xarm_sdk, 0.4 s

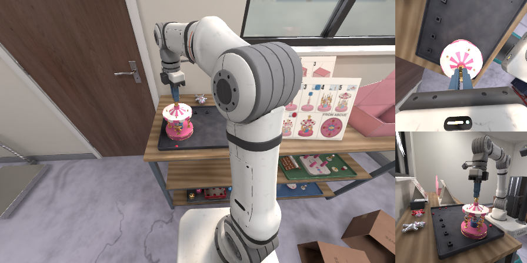R 525 225 212, 1 0 -100, -85 -53 -1, 7. Base. Camera 5 147 518, 71 -3 -71, -4 -100 0
arm.set_servo_cartesian([525.1, 225.0, 211.7, -179.5, -0.2, -58.2])
arm.set_gripper_position(51)
base.move(0.0, 0.0, 0.0)

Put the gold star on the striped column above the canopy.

arm.set_servo_cartesian([525.1, 225.1, 210.5, -179.5, -0.3, -87.2])
arm.set_gripper_position(1)
base.move(0.1, 0.0, 0.0)
